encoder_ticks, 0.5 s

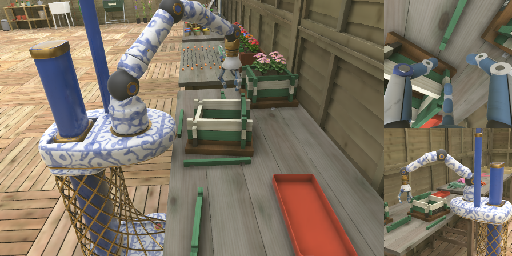R joints -48 43 -15 77 12 61 35, 494 350 174, 1 1 -100, 100 -6 1, 63, tips 0 -29 147, 38 22 147, -39 23 147. Torso joints 588. Base. Camera 321 -915 661, -2 87 -49, 100 0 -5
1502,2543,1878,2919,2181,2742,2447,63,0,-29,147,38,22,147,-39,23,147,588,0,0,2048

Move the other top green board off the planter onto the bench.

1605,2416,1853,3060,2167,2730,2341,63,0,-29,147,39,22,147,-38,22,147,588,0,0,2048
